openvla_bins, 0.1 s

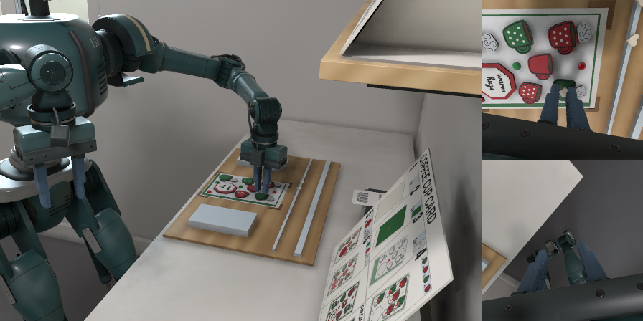R -292 56 780, -4 92 40, -78 22 -59, 45. L 53 70 1236, -3 92 39, 86 22 -45, 12. Base. Camera 588, 3 -92 -39

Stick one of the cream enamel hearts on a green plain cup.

128 128 128 128 128 128 104 128 128 128 128 128 128 19 128 128 128
